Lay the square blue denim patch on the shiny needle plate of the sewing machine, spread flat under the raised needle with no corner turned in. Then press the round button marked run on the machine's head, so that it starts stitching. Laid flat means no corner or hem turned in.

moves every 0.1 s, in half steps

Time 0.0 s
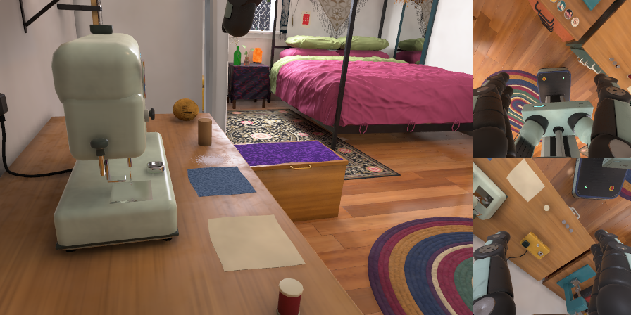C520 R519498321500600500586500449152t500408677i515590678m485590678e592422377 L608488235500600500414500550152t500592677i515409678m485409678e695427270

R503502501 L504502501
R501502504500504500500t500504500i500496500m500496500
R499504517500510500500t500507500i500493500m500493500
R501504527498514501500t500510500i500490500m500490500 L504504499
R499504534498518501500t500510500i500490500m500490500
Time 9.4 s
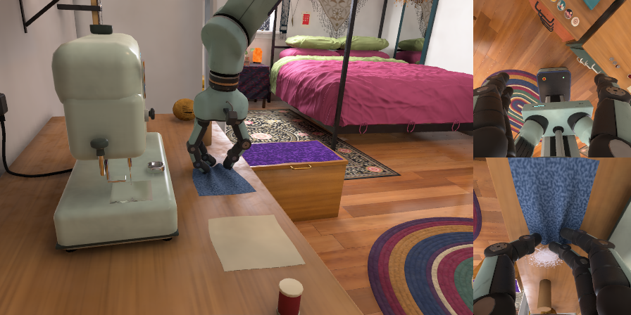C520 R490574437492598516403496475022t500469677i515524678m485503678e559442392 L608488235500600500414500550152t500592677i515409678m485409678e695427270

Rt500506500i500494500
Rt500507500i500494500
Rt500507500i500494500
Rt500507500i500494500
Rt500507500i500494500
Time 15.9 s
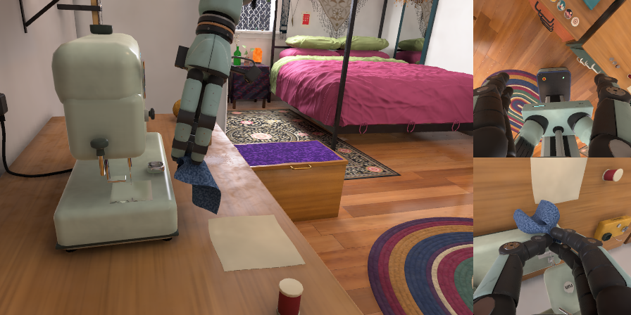C520 R482548381482591462517465408000t500490676i515506677m485503678e573432389 L608488235500600500414500550152t500592677i515409678m485409678e695427270

R485508486497484503500
R492504490497490503500
hold
hold
hold
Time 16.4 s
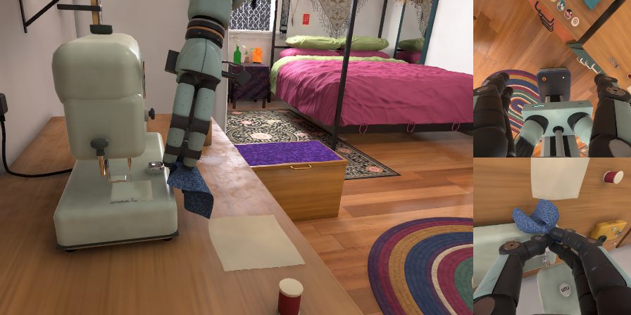C520 R480549379484590459524464410000t500490676i515506677m485503678e570434391 L608487235500600500414500550152t500592677i515409678m485409678e695427270

hold
hold
hold
hold
hold
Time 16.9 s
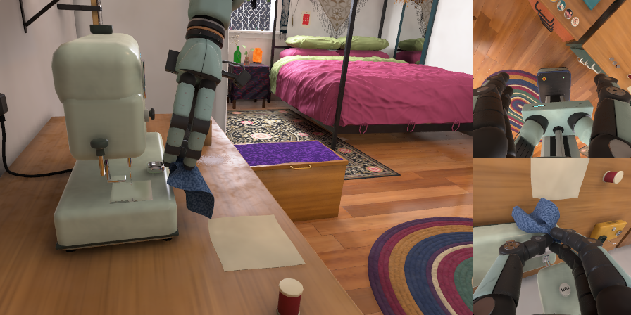C520 R480549379484590459524464410000t500490676i515506677m485503678e570434391 L608488235500600500414500550152t500592677i515409678m485409678e695427270

hold
hold
hold
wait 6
R478504497497500503500
R456510495491502505500
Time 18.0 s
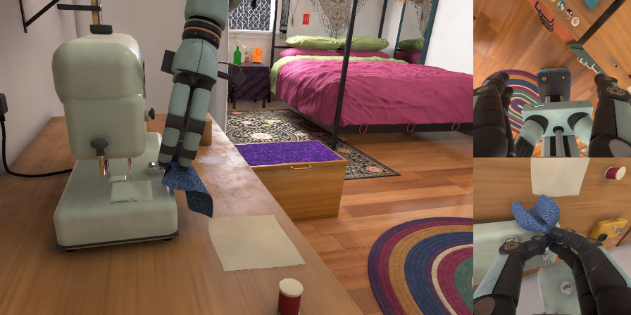C520 R476549379483589458524463410000t500490676i515506677m485503678e569435391 L608487235500600500414500550152t500592677i515409678m485409678e695427270

R458518495489504506500
R475522495490504508500t500516492i500489495m500486493
R492524496496502506500t500518491i500487494m500484492
R495532497503500501500t500521489i500485493m500482491
R497534497t500524487i500482491m500480489
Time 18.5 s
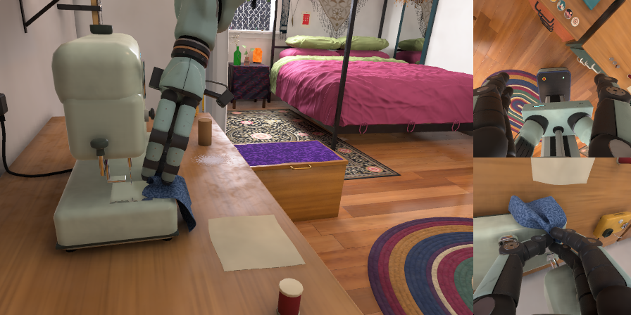C520 R471556378480587454524459412000t500490676i515506677m485503678e563440395 L608488235500600500414500550152t500592677i515409678m485409678e695427270

R502522499t500526485i500480490m500478488
R507510496511500501500t500527484i500479489m500477487
R506510494520500504500
R506508494525502505500t500526485m500478488
R506508494525502505500i500480490
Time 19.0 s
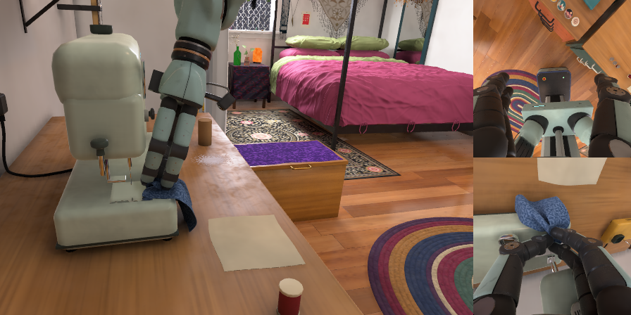C520 R471557378476591467525473407000t500491675i515506677m485502678e565438392 L608488235500600500413500550152t500592677i515409678m485409678e695427270

R505508496523500505500t500518490i500487493m500486492
R505508496521500506500t500508497i500495498m500497497
R506508498516500503500t500495501i500506501m500509500
R504508499511500503500t500497502i500503502m500507501
Rt500492502i500507502m500511501
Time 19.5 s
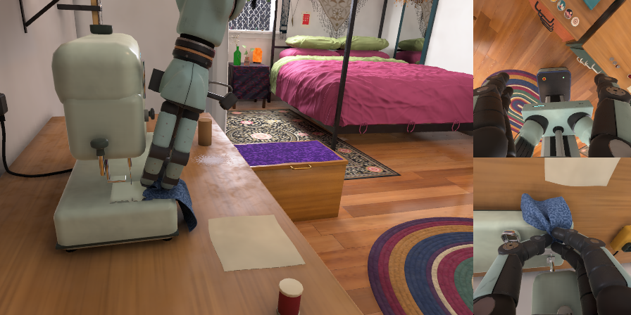C520 R471557377473594479525486404000t500489676i515509676m485509678e567435387 L608488235500600500414500550152t500592677i515409678m485409678e695427270

R506508498504500501500t500495501m500506501
R506508498504500501500t500491501i500511503m500506500
R506508498504500501500t500494501i500509503m500500499
R506508498504500501500t500491501i500513503m500503500
Ri500513503m500501500
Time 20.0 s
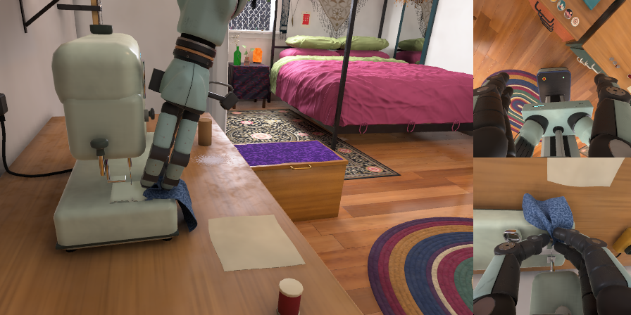C520 R471557378472594482526490404007t500484676i515511676m485515678e567435386 L608487235500600500414500550152t500592677i515409678m485409678e695427270

R505508496503500501500t500489501i500517503m500505500
R505508496503500501500i500516504m500502500
Rt500488501i500519503m500505500
R503508497502500499500i500517503
Rt500488501i500520503m500507500
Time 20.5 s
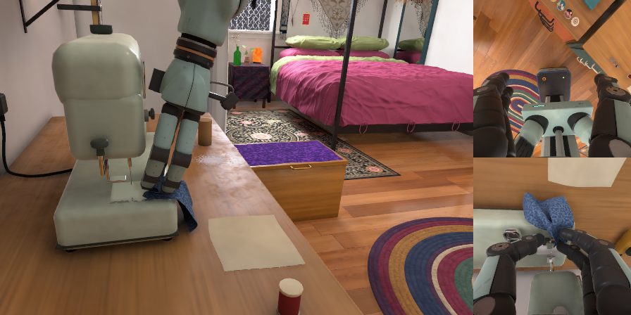C520 R471557377472595484526491404026t500474676i515524677m485520678e568434386 L608487235500600500414500550152t500592677i515409678m485409678e695427270

R503508497502500499500t500489502
Rt500487501i500518502m500507500
R506508498503500501500t500488501m500506500
Rt500486501i500516501m500508500
Rt500488501
